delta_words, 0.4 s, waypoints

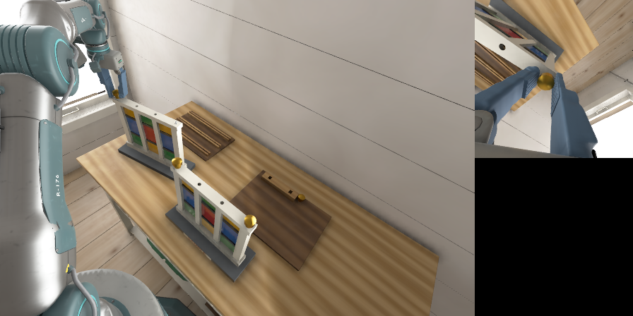R -392 483 719, 0 100 0, -99 0 14, 26. Base. Camera 1500, 8 73 68, 99 -11 0

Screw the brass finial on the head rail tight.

R right 8 away 9 cw 57 close 26 B500500500
